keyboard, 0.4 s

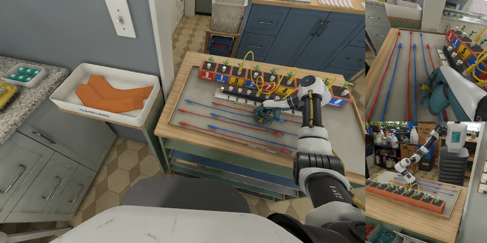R 364 613 383, -25 91 -34, -73 6 68, 0, tips 17 37 106, 18 60 107, 6 44 63, -10 43 56, -22 42 51. Base. Head 3 57. Camera 631, 0 85 53, 100 0 0

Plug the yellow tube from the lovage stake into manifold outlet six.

> f5 q1 x1
